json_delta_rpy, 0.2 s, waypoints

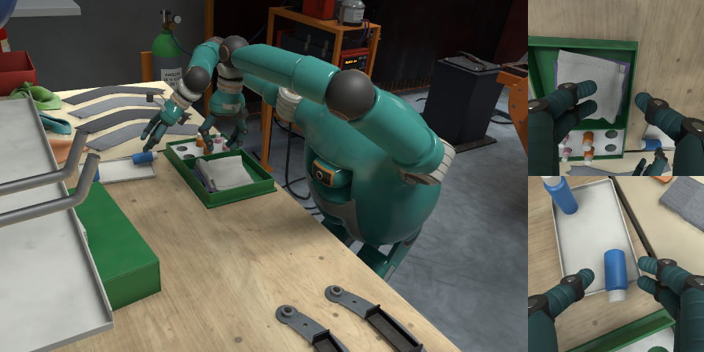R 512 -375 73, 54 -27 -80, -46 -89 -1, 45, tips 0 -32 145, 12 30 147, -12 30 147. L 427 -126 154, 8 -7 -99, 99 -12 9, 39, tips 0 29 145, 12 -28 146, -12 -28 146. Base. Camera 978 697 654, -56 -66 -51, -79 61 7

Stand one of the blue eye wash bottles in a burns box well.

{"right": {"position": {"x": -1.1, "y": 1.7, "z": -3.8}, "rotation": {"roll": -1.1, "pitch": -1.8, "yaw": 2.0}, "grip": 0.38, "thumb": {"thumb_x": 0.0, "thumb_y": -1.0, "thumb_z": 0.0}, "index": {"index_x": 0.0, "index_y": 1.1, "index_z": -0.1}, "middle": {"middle_x": 0.0, "middle_y": 1.1, "middle_z": 0.0}}, "left": {"position": {"x": -0.1, "y": 0.0, "z": 0.0}, "thumb": {"thumb_x": 0.0, "thumb_y": -0.7, "thumb_z": -0.1}, "index": {"index_x": 0.0, "index_y": 0.5, "index_z": -0.1}, "middle": {"middle_x": 0.0, "middle_y": -0.1, "middle_z": -0.1}}}
